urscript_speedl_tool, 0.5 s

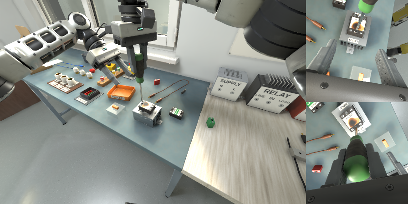R -47 155 344, 0 100 0, -77 0 -63, 29. L -117 214 381, 60 74 -29, -44 0 -90, 64. Base. Head 6 42. Camera 398, 0 67 74, 100 0 0

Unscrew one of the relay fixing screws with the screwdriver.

speedl(in_tool([0.003, -0.004, 0.000, 0.00, 0.00, -2.20]), a=5) # right
rq_move(211) # right
speedl(in_tool([0.000, 0.000, 0.000, 0.00, 0.00, 0.00]), a=5) # left
rq_move(107) # left
set_base([0.000, 0.000, 0.000])
set_head([0.00, 0.00])
